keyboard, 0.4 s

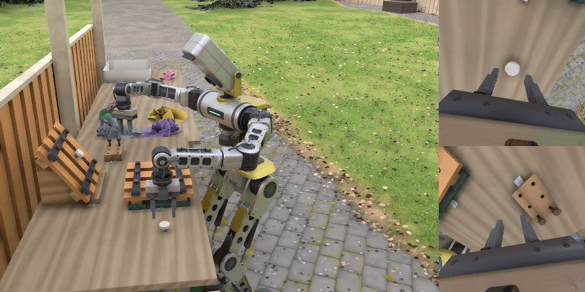R -433 687 1884, 0 100 -1, -93 1 37, 36. L -182 750 1257, 0 100 0, 99 0 15, 55. Base. Camera 818, 0 37 93, 100 -1 0

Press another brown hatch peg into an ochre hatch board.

R> a43 f13 w58
